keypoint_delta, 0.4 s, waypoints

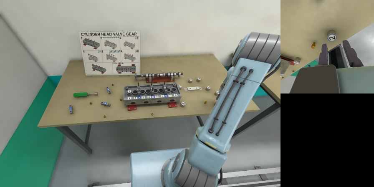R 497 605 470, -1 100 0, 89 0 -45, 37. Base. Camera 672, 0 76 64, 100 0 0

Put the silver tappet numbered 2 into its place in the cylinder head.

R498536501505501498497500503
